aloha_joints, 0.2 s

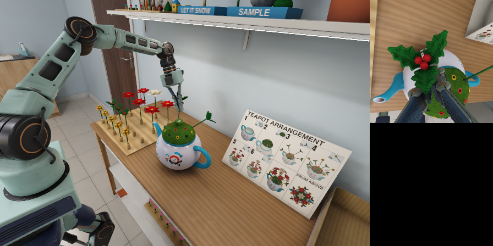R joints -47 56 -50 68 19 70 -27, 626 127 250, 7 -36 -93, 54 -77 34, 2. Torso joints 386. Base. Camera 136 -513 666, 54 65 -53, 78 -62 4
[-0.815, 0.975, -0.866, 1.178, 0.325, 1.230, -0.471, 0.02, 0.386, 0.000, 0.000, 0.000]

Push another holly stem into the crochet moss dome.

[-0.810, 0.975, -0.864, 1.183, 0.328, 1.215, -0.474, 0.00, 0.386, 0.000, 0.000, 0.000]
